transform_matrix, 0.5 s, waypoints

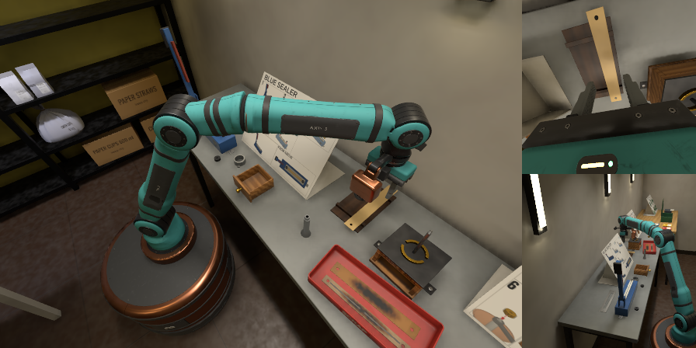R 460 -756 113, 0 0 -100, -26 -97 0, 50. Base. Camera -87 -796 710, 50 46 -74, 60 -80 -9
matrix: 0.965 -0.261 0.000 0.460 -0.261 -0.965 0.000 -0.756 0.000 0.000 -1.000 0.113; gripper: 0.050
base: 0.000 0.000 0.000

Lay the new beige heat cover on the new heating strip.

matrix: 0.965 -0.261 0.000 0.460 -0.261 -0.965 0.000 -0.755 0.000 0.000 -1.000 0.028
